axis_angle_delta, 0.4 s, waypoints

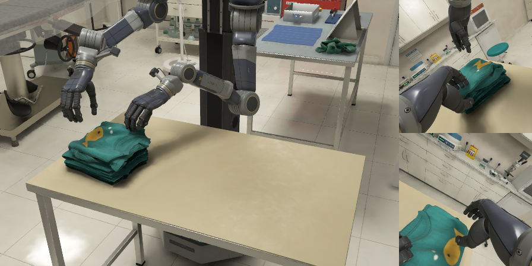R 689 -26 176, 11 21 -97, 98 13 14, 59, tips 15 10 124, 21 84 125, 4 84 125, -13 85 122, -28 87 109. L 564 54 100, 38 -19 -91, -89 19 -41, 35, tips 15 -22 124, 21 -72 125, 4 -72 125, -13 -73 121, -27 -74 109. Base. Camera 1521 868 729, -76 -45 -47, -51 86 -1

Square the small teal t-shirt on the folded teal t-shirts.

right position: 0.0 0.0 0.0; gripper: 5.9; thumb: 0.0 0.0 0.0; index: 0.0 -0.1 0.0; middle: 0.0 0.0 0.0; ring: 0.0 -0.1 0.0; little: 0.0 -0.1 0.0
left position: -0.8 0.5 -0.9; rotation: -0.11 0.99 0.00 4.8; gripper: 4.0; thumb: 0.0 0.2 0.0; index: 0.0 -0.3 0.0; middle: 0.0 -0.2 0.0; ring: 0.0 -0.2 0.0; little: 0.0 -0.3 0.0
base: 0.0 0.0 0.0
